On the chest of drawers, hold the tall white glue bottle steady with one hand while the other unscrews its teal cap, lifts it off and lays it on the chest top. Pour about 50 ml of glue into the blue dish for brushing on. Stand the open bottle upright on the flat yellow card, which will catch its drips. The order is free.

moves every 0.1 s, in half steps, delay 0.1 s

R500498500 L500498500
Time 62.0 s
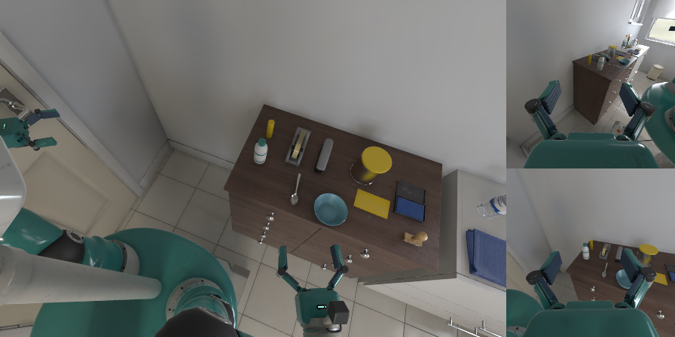C564 R529634269497507600600502503096e483579232 L362657355596507528528492404096e339601301

R502502506
R507510515498498501500
R514520531498496499500
R521532548495494497497
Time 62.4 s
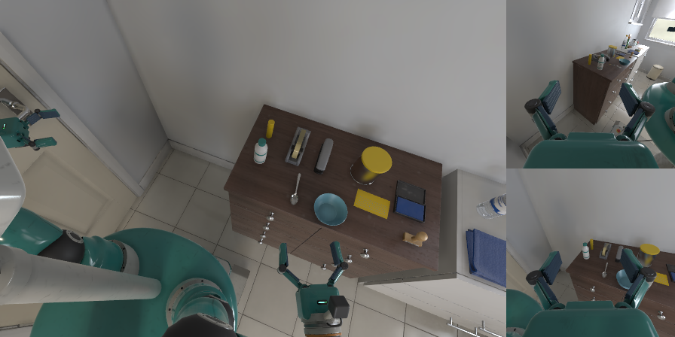C564 R530635271496508600600502504096e484579230 L362657355596507528528492404096e339601301

R526544563493492498500
R527554575493492498500
R523560583493494498500
R520560586493494498497
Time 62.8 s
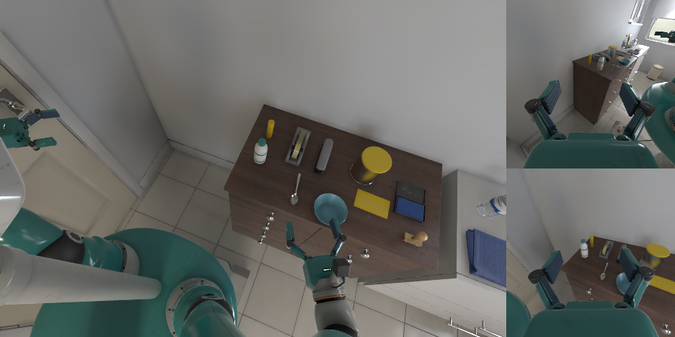C564 R535646286489512599599500511093e495581223 L362657355596507528528492404096e339601301

R514560586493494498500
R507560586493494498500
R502562587494494500500
R495562587494494500497
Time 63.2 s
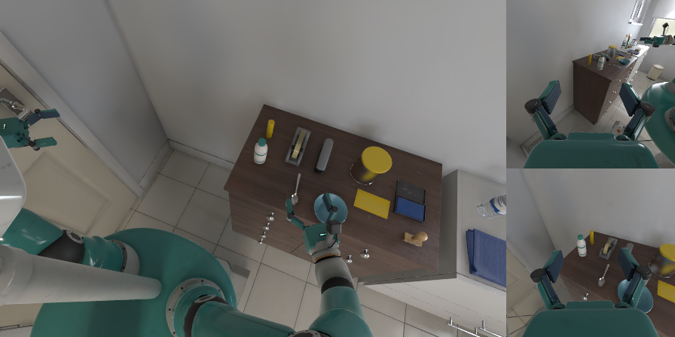C564 R538660305484517597599500517090e514587225 L362657355596507528528492404096e339601301

R489562587493494498500
R485560586493494498500
R480560584493494498500
R475562583495494497500
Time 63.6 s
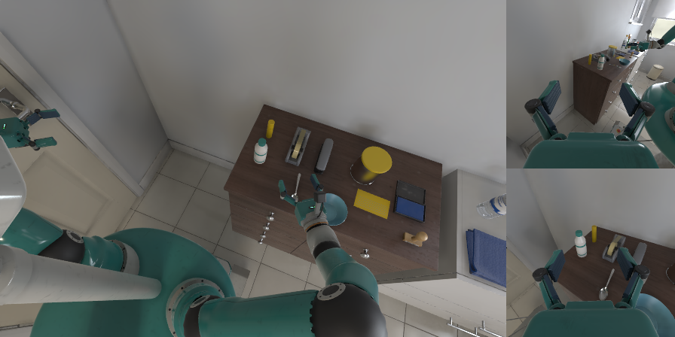C564 R535674325478521595598500522087e529596238 L362657355596507528528492404096e339601301

R468562581496494499500
R463562578496496499497
R458562576495496497500
R455562572495494497500
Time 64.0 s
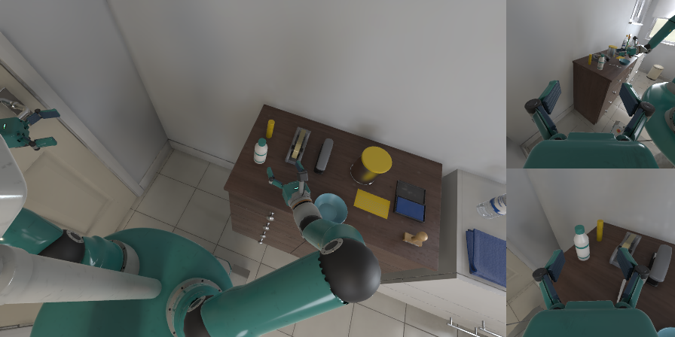C564 R528688343474525593596500527087e536607255 L362657355596507528528492404096e339601301

R455558566496494499496
R459550557496496499500
R469538541496498499500
R479526525498498499500
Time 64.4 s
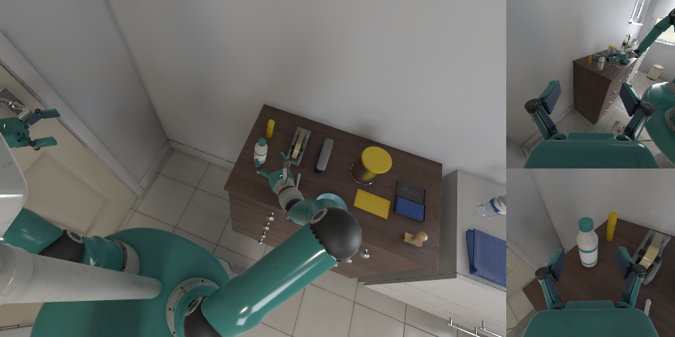C564 R518700356470528591595500531083e537617272 L362657355596507528528492404096e339601301

R487512512
R495502506
hold
hold
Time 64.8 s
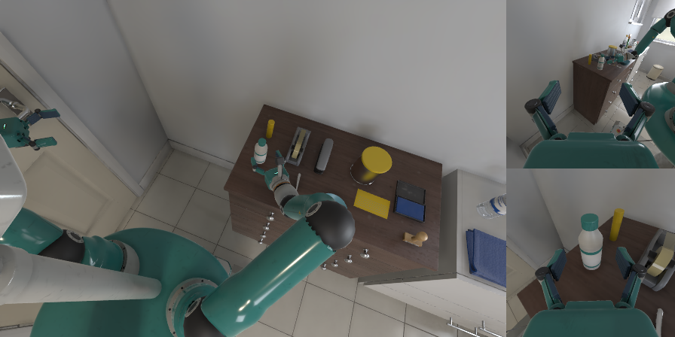C564 R516703359470529591595500531083e536620276 L362657355596507528528492404096e339601301

hold
hold
hold
R499496498
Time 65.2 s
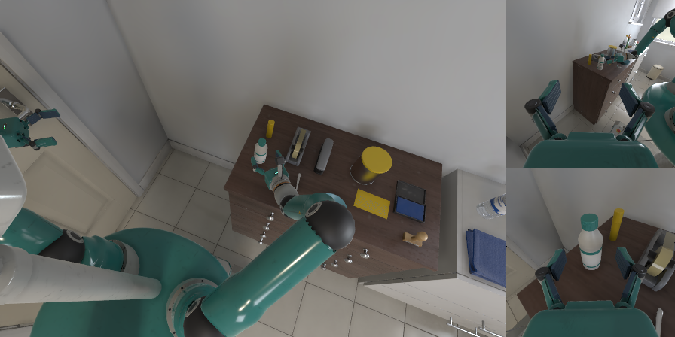C564 R516703359470529591595500531083e536620276 L362657355596507528528492404096e339601301

hold
R499496498
hold
hold
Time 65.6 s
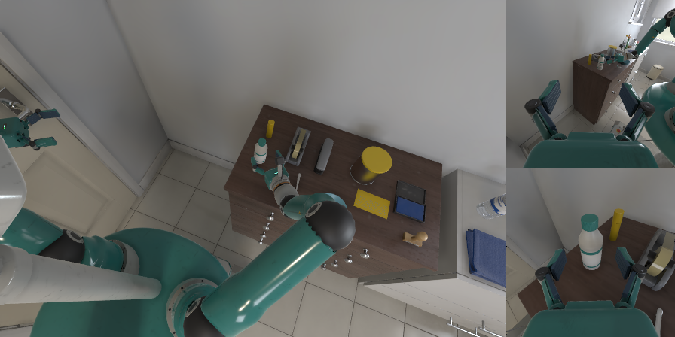C564 R516703359470529591595500531083e536620276 L362657355596507528528492404096e339601301

R497500505
R495504512500500500497
R492510521
R490514528
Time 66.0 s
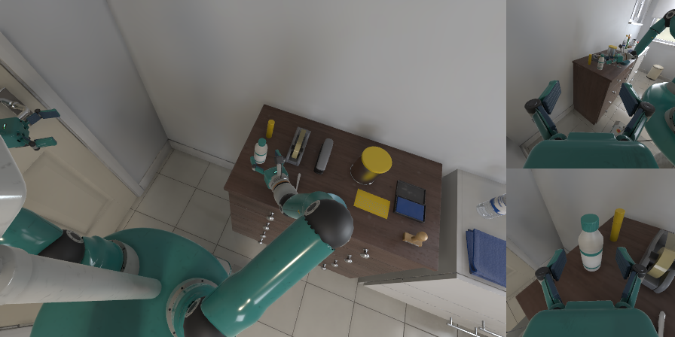C564 R515704361470529591595500531083e536621277 L362657355596507528528492404096e339601301

R488516535
R488518537500500500481
R489516531
R491512524500500500478
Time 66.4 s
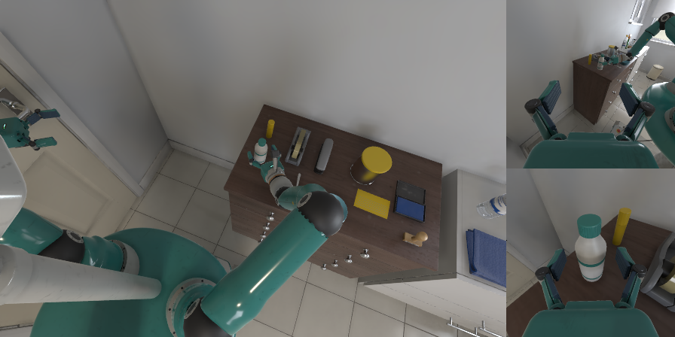C564 R513708369469529591595500532081e534625283 L362657355596507528528492404096e339601301

R495506516
R497504511
R497500505
hold
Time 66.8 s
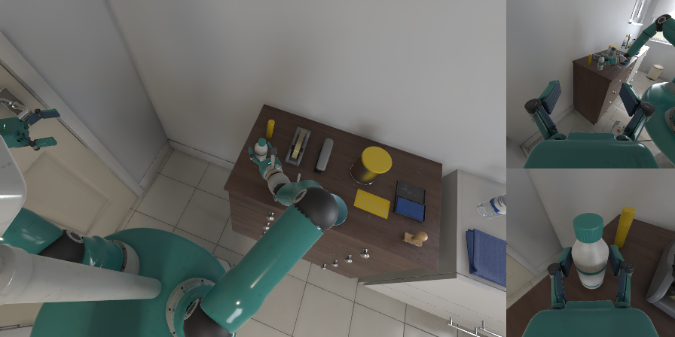C564 R512710372469529591595500532061e533628287 L362657355596507528528492404096e339601301

hold
R501498498500500500460
R501498498500500500460
R500498500500500500460
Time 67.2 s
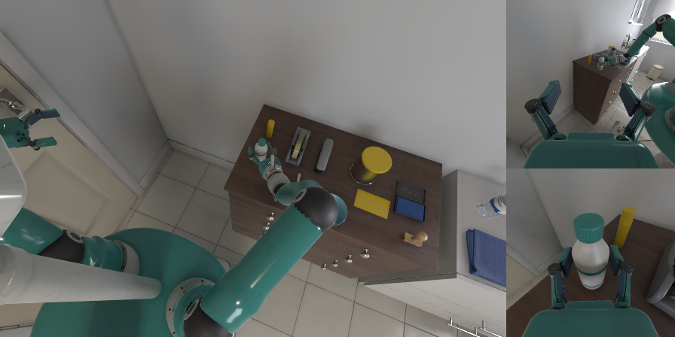C564 R512710372470529591595500532057e533628287 L362657355596507528528492404096e339601301

R500496500500500500460
R500496500500500500490
R499496498500500500490
R499496498500500500490
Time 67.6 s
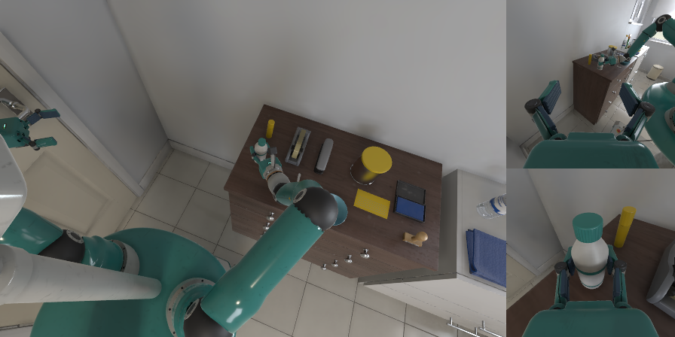C564 R512710372469529591595500532046e533628287 L362657355596507528528492404096e339601301

R500488500
R500476500
R498464499
R499456498
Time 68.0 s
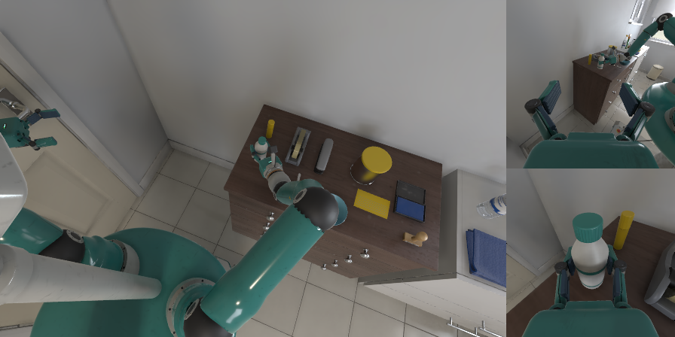C564 R512707372470529591595500532045e533627286 L362657355596507528528492404096e339601301

R499460498
R500470500
R500484500
hold
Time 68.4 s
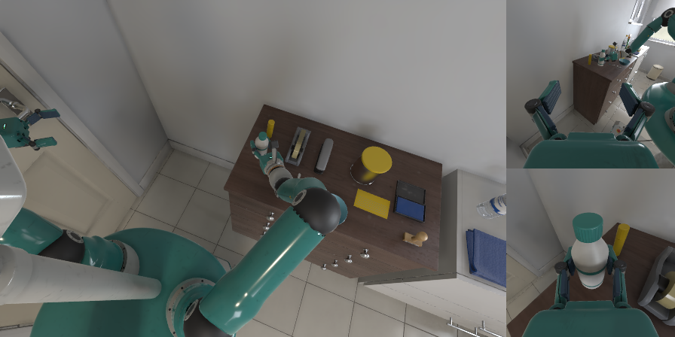C564 R512700372469530591595500532045e531621283 L362657355596507528528492404096e339601301

hold
R496498495502496499500 L510498497507506504500
R490498488500492500500 L524502497519514507497
R481498481500486500500 L545504497531526511500
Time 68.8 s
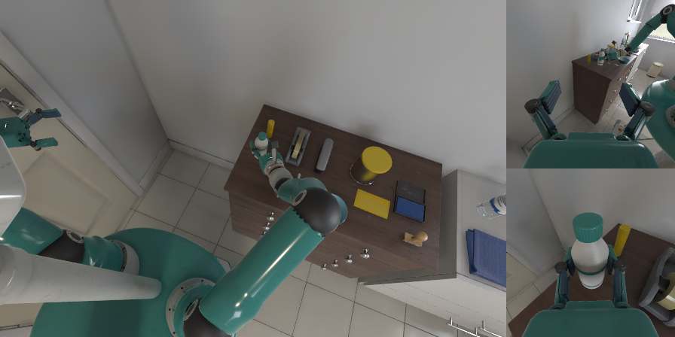C564 R511700372468529590594500534045e531620283 L364657355597508525525496403096e340601301

R473496473500478500500 L561508496543536516493
R467496466500472500500 L575510494556546518500
R465496462500468500500 L584510493565552520497
R463496461500466500500 L588512494570554516500
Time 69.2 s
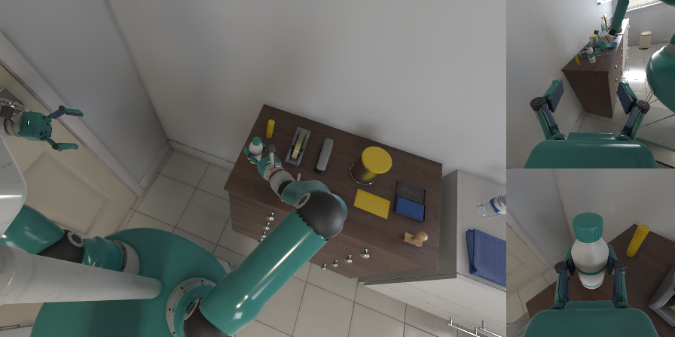C564 R505700365453529583587500549045e532620281 L378659354599515499494533406088e343601306

R462498459500464500500 L588512494568556510497
R465504462500468500500 L584512493567558507500
R469512468500472500500 L582512494568558502497
R478516475500480500500 L582512496566560498500
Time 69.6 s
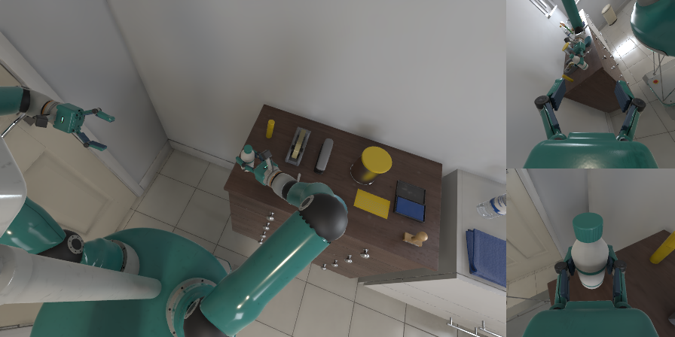C564 R497701357434530569573500569045e534621280 L397662353590531469457572445081e351601313

R486518483500488500500 L582512496566562497500
R491518492500492500500 L582510496563562493497
R497514497 L580510496562562489494
R500506500500500500500 L579510497559564486500
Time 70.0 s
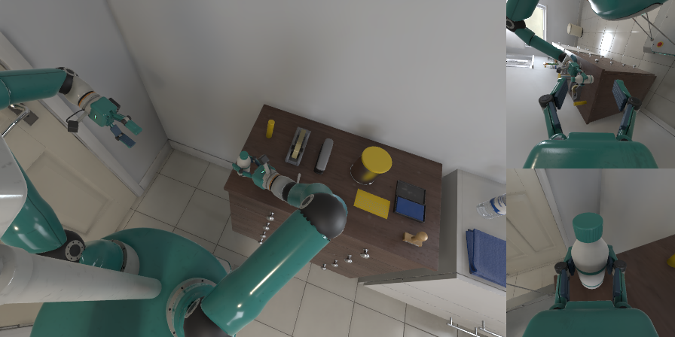C564 R494705354428529563566500575045e535625282 L416666353572548450449586509075e362600320

L578510495556568485497
L578512495555568483500
R499496498 L577512497553570482500
L577510497549572483497
